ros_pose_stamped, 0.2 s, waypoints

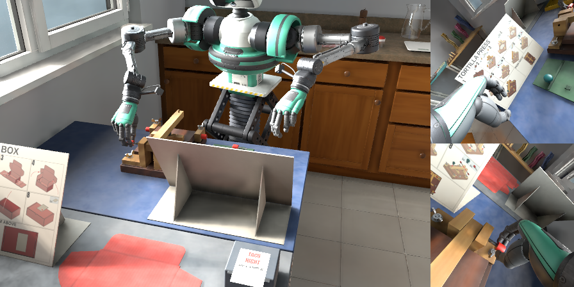R 642 -122 869, 0 -1 -100, 97 26 0, 14, tips 15 32 124, 23 62 125, 6 61 125, -10 43 56, -22 42 51. L 470 380 966, 1 0 -100, -98 21 0, 30, tips 15 -24 124, 24 -69 125, 6 -69 126, -10 -40 66, -22 -39 59. Base. Camera 1609 800 1542, -76 -45 -46, -51 86 0
right_pose: {position: {x: 0.6418, y: -0.1222, z: 0.8692}, orientation: {x: 0.607, y: 0.794, z: -0.002, w: 0.002}}
right_gripper: {position: 0.0144}
right_thumb: {thumb_x: 0.0145, thumb_y: 0.0320, thumb_z: 0.1237}
right_index: {index_x: 0.0228, index_y: 0.0616, index_z: 0.1249}
right_middle: {middle_x: 0.0057, middle_y: 0.0611, middle_z: 0.1249}
right_ring: {ring_x: -0.0103, ring_y: 0.0430, ring_z: 0.0561}
right_little: {little_x: -0.0220, little_y: 0.0421, little_z: 0.0512}
left_pose: {position: {x: 0.4704, y: 0.3800, z: 0.9663}, orientation: {x: -0.627, y: 0.779, z: -0.001, w: 0.003}}
left_gripper: {position: 0.0297}
left_thumb: {thumb_x: 0.0152, thumb_y: -0.0244, thumb_z: 0.1243}
left_index: {index_x: 0.0240, index_y: -0.0689, index_z: 0.1250}
left_middle: {middle_x: 0.0063, middle_y: -0.0694, middle_z: 0.1258}
left_ring: {ring_x: -0.0101, ring_y: -0.0403, ring_z: 0.0662}
left_little: {little_x: -0.0216, little_y: -0.0387, little_z: 0.0593}
base: {forward: 0.0000, left: 0.0000, turn_left: 0.000}

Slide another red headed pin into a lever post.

right_pose: {position: {x: 0.6406, y: -0.1167, z: 0.8693}, orientation: {x: 0.608, y: 0.794, z: -0.002, w: 0.002}}
right_gripper: {position: 0.0001}
right_thumb: {thumb_x: 0.0152, thumb_y: 0.0499, thumb_z: 0.1177}
right_index: {index_x: 0.0226, index_y: 0.0533, index_z: 0.1221}
right_middle: {middle_x: 0.0054, middle_y: 0.0516, middle_z: 0.1210}
right_ring: {ring_x: -0.0104, ring_y: 0.0433, ring_z: 0.0559}
right_little: {little_x: -0.0214, little_y: 0.0412, little_z: 0.0519}
left_pose: {position: {x: 0.4702, y: 0.3798, z: 0.9666}, orientation: {x: -0.627, y: 0.779, z: -0.001, w: 0.003}}
left_gripper: {position: 0.0301}
left_thumb: {thumb_x: 0.0154, thumb_y: -0.0244, thumb_z: 0.1243}
left_ring: {ring_x: -0.0102, ring_y: -0.0401, ring_z: 0.0656}
left_little: {little_x: -0.0214, little_y: -0.0387, little_z: 0.0593}
base: {forward: 0.0000, left: 0.0001, turn_left: 0.000}
